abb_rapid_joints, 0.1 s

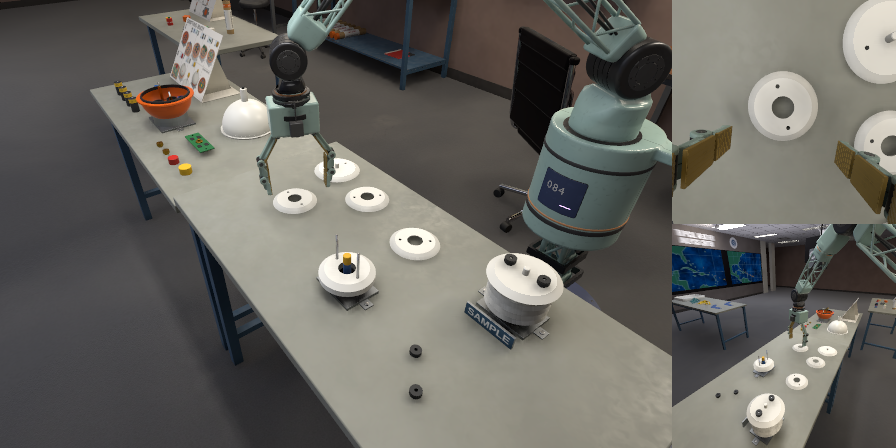R joints 28 49 92 1 40 83, 779 -397 86, 0 1 -100, -92 38 0, 145. Torso joints 157. Camera 1276 478 729, -46 -64 -61, -81 58 -1
MoveAbsJ [28.2,48.7,92.1,1.1,39.6,83.4], vmax, fine, tool0;
g_MoveTo 145.5;
Set_torso [157.2];

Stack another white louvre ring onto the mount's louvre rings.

MoveAbsJ [30.3,50.4,90.7,-0.2,38.9,82.3], vmax, fine, tool0;
